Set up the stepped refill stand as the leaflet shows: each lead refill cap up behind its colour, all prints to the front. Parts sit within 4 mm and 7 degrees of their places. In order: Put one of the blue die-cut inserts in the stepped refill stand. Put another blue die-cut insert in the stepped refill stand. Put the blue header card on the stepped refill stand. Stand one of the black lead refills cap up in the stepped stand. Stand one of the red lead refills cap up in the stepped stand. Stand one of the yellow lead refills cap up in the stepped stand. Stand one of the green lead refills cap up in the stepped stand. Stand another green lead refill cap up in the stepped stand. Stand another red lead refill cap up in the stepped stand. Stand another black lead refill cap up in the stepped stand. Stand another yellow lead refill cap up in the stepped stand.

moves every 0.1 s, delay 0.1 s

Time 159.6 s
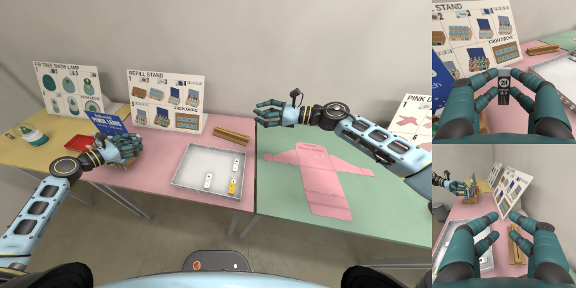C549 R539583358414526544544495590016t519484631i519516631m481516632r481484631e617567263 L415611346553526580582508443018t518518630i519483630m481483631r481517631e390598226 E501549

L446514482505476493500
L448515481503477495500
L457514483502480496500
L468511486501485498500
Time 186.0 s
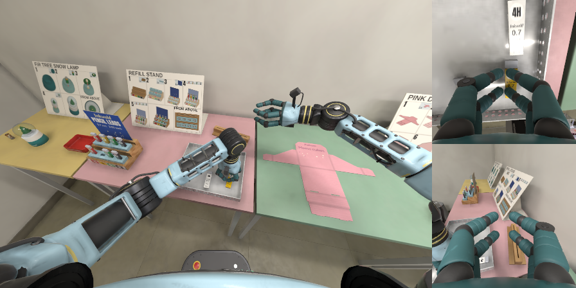C549 R539583357414526544544495590016t519484631i519516631m481516632r481484631e617567263 L511639321501600501594500466005t518512630i519490630m481490630r481510630e447598282 E501549

L492500496
L495497498r500501501
L497494498t500509501i500492501m500493501r500507501
L501490500t500511500i500491500m500492500r500508500
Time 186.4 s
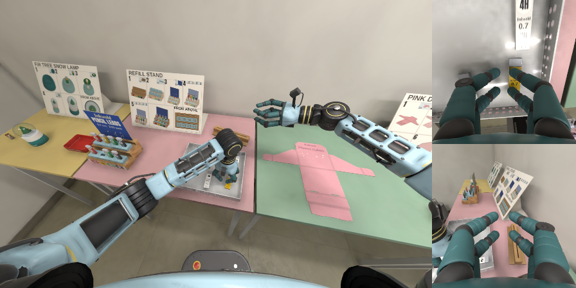C549 R539583357414526544544495590016t519484631i519516631m481516632r481484631e617567263 L509638320500600501594500466014t518516632i519486631m481486631r481514631e444599281 E501549

L504487501500499500500t500506499m500493500r500507500
L509486502t500500499i500496500m500496500
L511487502
L512488503500499500500
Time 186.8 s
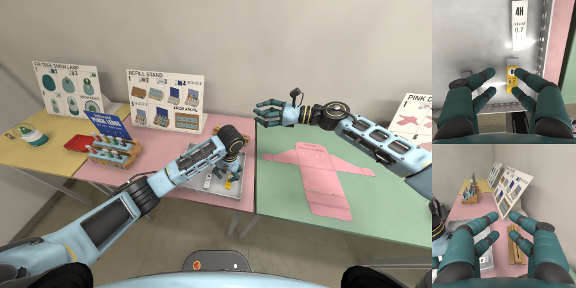C549 R539583357414526544544495590016t519484631i519516631m481516632r481484631e617567263 L511634321500600500594500467029t518523631i519478631m481479631r481521631e446598282 E501549

L510490502
L507493501500499500500
L503496500
hold
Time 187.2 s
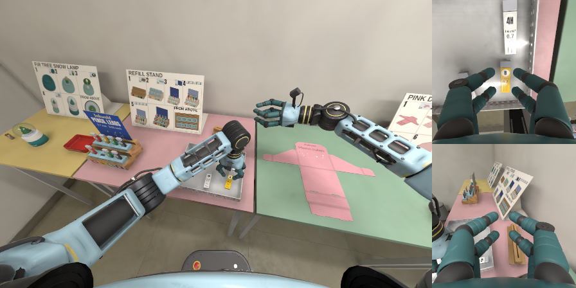C549 R539583357414526544544495590016t519484631i519516631m481516632r481484631e617567263 L514632321500600500595500468028t518522631i519478631m481478631r481522631e449596284 E501549

hold
L499504499500499500500
L500509500
L500516500
L500519500500499499500e499502498
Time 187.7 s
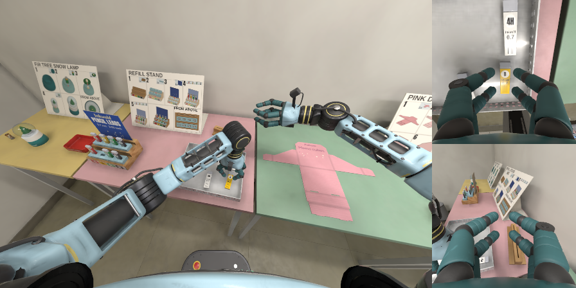C549 R539583357414526544544495590016t519484631i519516631m481516632r481484631e617567263 L514633322500600500595500469028t518522631i519478631m481478631r481522631e450596283 E501549

L500520499
L499518499
L499513498
L499508499
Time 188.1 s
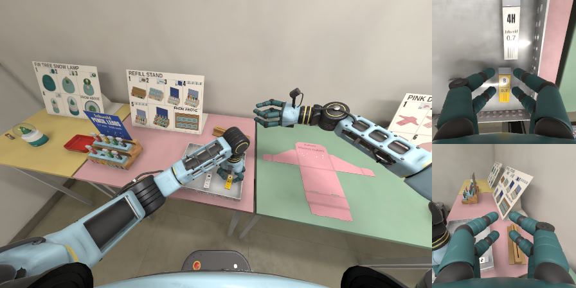C549 R539583357414526544544495590016t519484631i519516631m481516632r481484631e617567263 L515639322500600500595500469028t518522631i519478631m481478631r481522631e450597282 E501549

hold
hold
Lt500495500i500505500m500505500r500495500
hold
Li500505500m500505500r500495500
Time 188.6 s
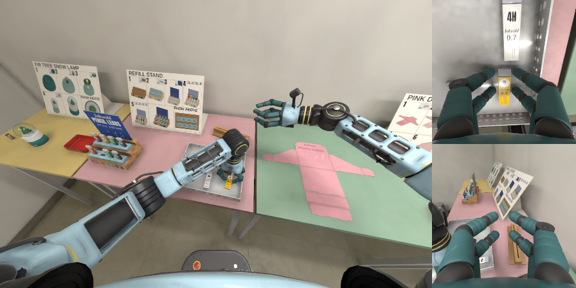C549 R539583357414526544544495590016t519484631i519516631m481516632r481484631e617567263 L515641322500600500595500469027t518521631i519478631m481479631r481521631e450598282 E501549

Lt500495500i500506500m500505500r500495500
Lt500499500i500503499m500503499r500497499
L499501499500500500500t500496498i500508497m500508497r500492497
Lt500496498i500509497m500509497r500492497
Li500508497m500508497
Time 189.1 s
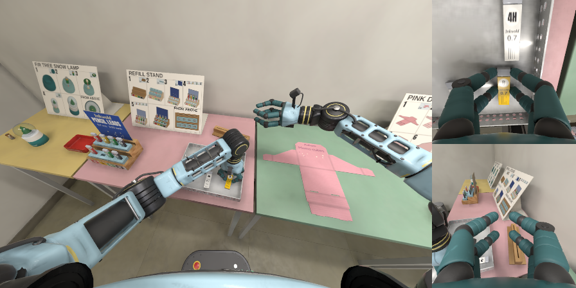C549 R539583357414526544544495590016t519484631i519516631m481516632r481484631e617567263 L515641322500600500595500470019t518517631i519482631m481482631r481517631e450597282 E501549

hold
hold
L499496499i500507498
L497492500
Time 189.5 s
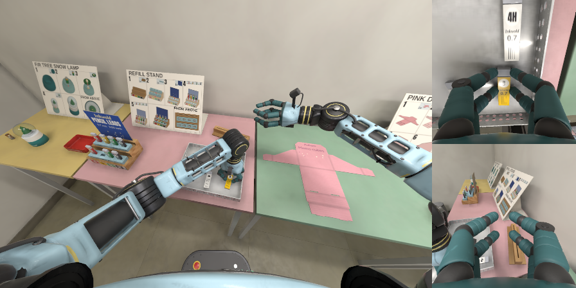C549 R539583357414526544544495590016t519484631i519516631m481516632r481484631e617567263 L514641322500600500595500470018t518517631i519483631m481483631r481517631e450597282 E501549

L490486503502499497500
L479482507504498494500
L463481513508496490500
L449482518512495488500
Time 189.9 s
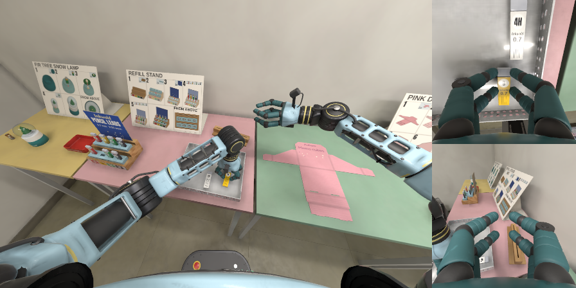C549 R539583357414526544544495590016t519484631i519516631m481516632r481484631e616567263 L511637323504600503596497471018t518517631i519483631m481483631r481517631e446598282 E501549

L439483519515494487500e432510483
L434482518518493487500
L434481515520493488500
L437481513521492489500
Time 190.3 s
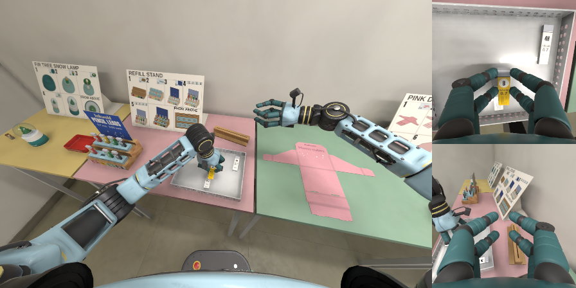C549 R539583357414526544544495590016t519484631i519516631m481516632r481484631e617567263 L493631330518596520596487476018t518517631i519483631m481483631r481517631e427601277 E501549

L441482511522491491500
L444483511522490492500
L447484511522489492500
L449485512522489492500e455489459
